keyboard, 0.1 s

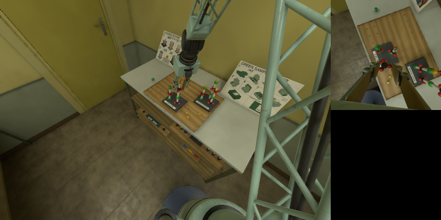R 101 567 617, -5 98 18, 96 0 27, 45. Base. Camera 784, 0 80 60, 100 0 0

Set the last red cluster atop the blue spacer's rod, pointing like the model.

> f2 x4
